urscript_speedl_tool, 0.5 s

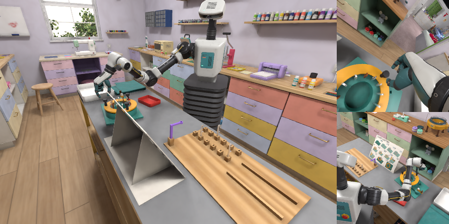R -386 364 918, 0 100 0, -83 0 -55, 21, tips 15 21 124, 15 72 125, 6 43 74, -10 40 66, -22 39 60. Base. Camera 504, 0 46 89, 100 -1 0

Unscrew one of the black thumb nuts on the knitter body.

speedl(in_tool([0.009, 0.001, 0.041, 0.00, 0.00, 0.00]), a=5)
rq_move(197)
set_thumb([0.000, 0.000, 0.000])
set_index([0.000, 0.000, 0.000])
set_middle([0.000, 0.000, 0.000])
set_ring([0.000, 0.000, 0.000])
set_little([0.000, 0.000, 0.000])
set_base([0.000, 0.000, 0.000])
